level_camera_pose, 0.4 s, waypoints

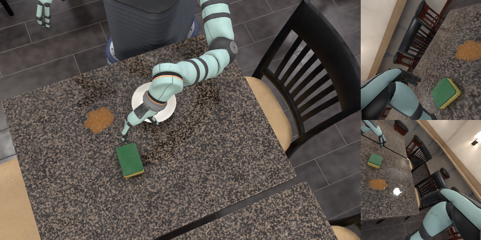R -299 934 677, 0 100 0, -37 0 -93, 81, tips 13 -10 103, 18 89 104, 3 90 105. L -50 1054 369, 12 96 -24, 88 2 48, 81, tips 13 10 103, 18 -89 104, 3 -90 105. Camera 1966, 6 93 36, 100 -6 0
R425734419500600500463500407081t500500500i500500500m500500500 L488763342512596476588502548081t500500500i500500500m500500500

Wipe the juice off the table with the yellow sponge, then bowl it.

L478776333511594468594500534081
